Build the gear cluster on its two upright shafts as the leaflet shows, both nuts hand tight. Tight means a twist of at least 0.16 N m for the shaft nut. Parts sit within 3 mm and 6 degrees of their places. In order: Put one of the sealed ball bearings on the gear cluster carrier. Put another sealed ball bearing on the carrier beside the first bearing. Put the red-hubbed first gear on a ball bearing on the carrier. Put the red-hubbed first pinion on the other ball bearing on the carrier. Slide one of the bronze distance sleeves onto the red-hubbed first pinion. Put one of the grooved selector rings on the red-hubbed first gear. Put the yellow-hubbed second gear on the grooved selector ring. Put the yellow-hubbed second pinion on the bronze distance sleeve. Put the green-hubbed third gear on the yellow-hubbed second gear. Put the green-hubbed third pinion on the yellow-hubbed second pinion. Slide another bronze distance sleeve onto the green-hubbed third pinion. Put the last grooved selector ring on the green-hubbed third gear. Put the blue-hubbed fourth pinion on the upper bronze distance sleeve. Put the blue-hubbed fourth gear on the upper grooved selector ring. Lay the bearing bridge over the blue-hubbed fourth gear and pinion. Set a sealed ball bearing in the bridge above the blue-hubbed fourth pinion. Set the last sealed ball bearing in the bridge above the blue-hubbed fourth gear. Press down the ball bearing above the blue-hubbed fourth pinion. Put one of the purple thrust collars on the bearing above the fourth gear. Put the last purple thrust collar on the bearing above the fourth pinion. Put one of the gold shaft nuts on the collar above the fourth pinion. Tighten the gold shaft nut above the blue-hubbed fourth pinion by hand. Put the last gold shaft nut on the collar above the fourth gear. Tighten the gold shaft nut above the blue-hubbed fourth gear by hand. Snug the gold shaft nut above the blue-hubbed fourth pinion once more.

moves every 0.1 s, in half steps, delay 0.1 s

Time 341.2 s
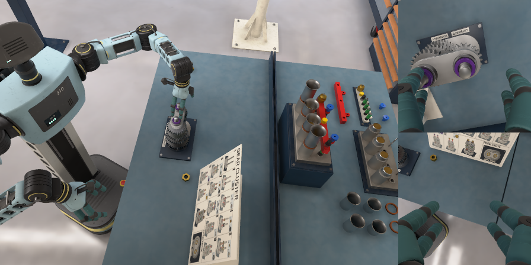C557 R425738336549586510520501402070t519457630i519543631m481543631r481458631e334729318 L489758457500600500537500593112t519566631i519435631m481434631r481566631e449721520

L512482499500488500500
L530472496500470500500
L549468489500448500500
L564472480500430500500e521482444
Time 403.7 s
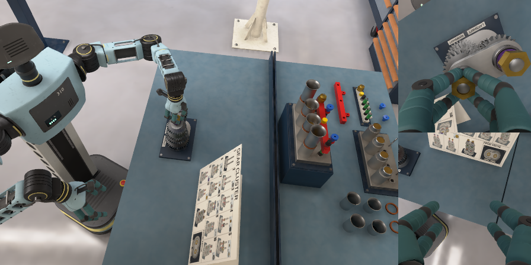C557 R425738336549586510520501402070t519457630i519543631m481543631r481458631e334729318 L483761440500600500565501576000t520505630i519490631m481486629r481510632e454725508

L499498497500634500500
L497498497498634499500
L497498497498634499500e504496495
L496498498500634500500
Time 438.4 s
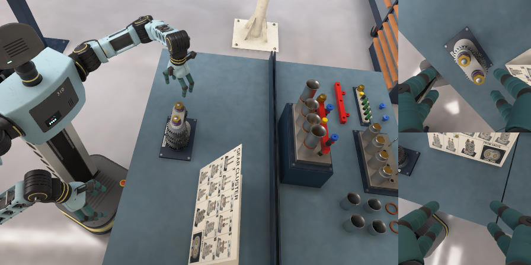C557 R425738336549586510520501402070t519457630i519543631m481543631r481458631e333729318 L486730458499600500571500430079t519548631i519453631m481452631r481548631e449708517

hold
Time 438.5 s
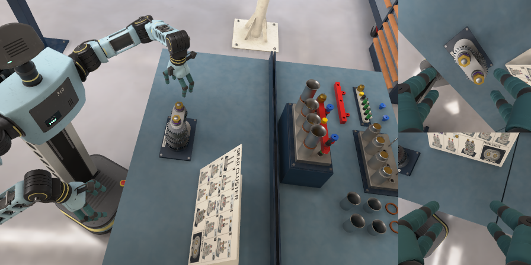C557 R425738336549586510520501402070t519457630i519543631m481543631r481458631e333729318 L486730458499600500571500430079t519548631i519453631m481452631r481548631e449708517

L497498501
done
